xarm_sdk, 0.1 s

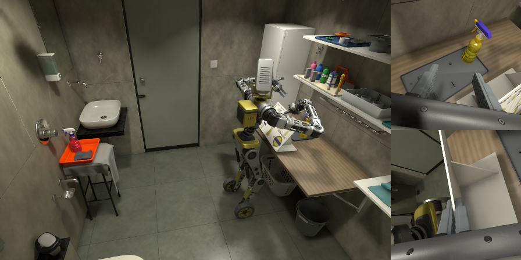R 325 27 1087, -35 61 -70, 86 -8 -50, 3. L 433 256 1157, 57 -54 -62, -69 -73 0, 60. Base. Camera -823 -1462 2003, 18 82 -54, 98 -21 0
right.set_servo_cartesian([324.9, 26.9, 1087.2, -144.5, -30.0, 64.9])
right.set_gripper_position(21)
left.set_servo_cartesian([433.1, 256.0, 1157.3, -179.8, -51.9, -43.5])
left.set_gripper_position(461)
base.move(0.0, 0.0, 0.0)

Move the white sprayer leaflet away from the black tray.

right.set_servo_cartesian([331.6, 78.4, 1088.0, -144.5, -29.9, 66.4])
right.set_gripper_position(0)
left.set_servo_cartesian([433.0, 256.4, 1157.6, -179.9, -51.9, -43.5])
